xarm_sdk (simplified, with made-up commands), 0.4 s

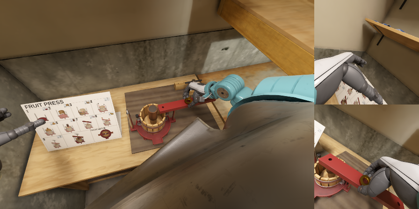R 274 -399 285, 10 23 -97, 92 -40 0, 32, tips 15 21 124, 21 68 126, 4 69 126. L 433 120 489, 55 -77 -32, -81 -59 1, 96, tips 15 12 123, 21 -106 124, 4 -106 125. Base. Head -39 55. Camera 71 -46 801, 44 -36 -82, -63 -77 0
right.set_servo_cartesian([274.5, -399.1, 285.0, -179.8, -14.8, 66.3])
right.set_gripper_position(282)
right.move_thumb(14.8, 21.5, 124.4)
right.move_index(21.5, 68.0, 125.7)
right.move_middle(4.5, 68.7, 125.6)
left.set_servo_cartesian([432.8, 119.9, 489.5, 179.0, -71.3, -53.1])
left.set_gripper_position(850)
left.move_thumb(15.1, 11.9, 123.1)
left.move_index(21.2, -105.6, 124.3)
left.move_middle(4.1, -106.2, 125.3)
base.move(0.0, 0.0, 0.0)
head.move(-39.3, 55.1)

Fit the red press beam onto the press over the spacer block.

right.set_servo_cartesian([334.2, -323.9, 301.2, -179.9, -15.3, 64.7])
right.set_gripper_position(154)
right.move_thumb(18.5, 53.6, 113.4)
right.move_index(20.3, 46.7, 118.6)
right.move_middle(4.0, 56.4, 121.3)
left.set_servo_cartesian([432.7, 120.2, 489.6, 179.0, -71.3, -53.1])
base.move(-0.2, -0.1, 0.0)
head.move(-39.2, 55.0)
